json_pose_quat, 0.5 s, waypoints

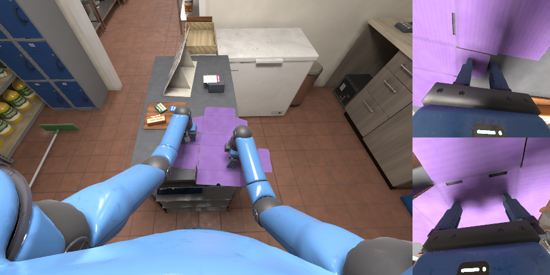R 525 -73 16, -1 13 -99, -100 -5 0, 93. L 621 153 15, 3 -8 -100, -5 100 -8, 39. Base. Camera 94 8 837, 55 6 -83, 10 -99 0
{"right": {"position": [0.525, -0.073, 0.016], "rotation": [0.047, -0.722, 0.689, 0.048], "gripper": 0.093}, "left": {"position": [0.621, 0.153, 0.015], "rotation": [0.015, -0.023, 0.999, -0.038], "gripper": 0.039}, "base": [0.000, 0.000, 0.000]}

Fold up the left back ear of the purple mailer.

{"right": {"position": [0.524, -0.072, 0.003], "rotation": [0.049, -0.720, 0.691, 0.052], "gripper": 0.094}, "left": {"position": [0.622, 0.144, 0.019], "rotation": [0.015, -0.023, 0.999, -0.043], "gripper": 0.038}}
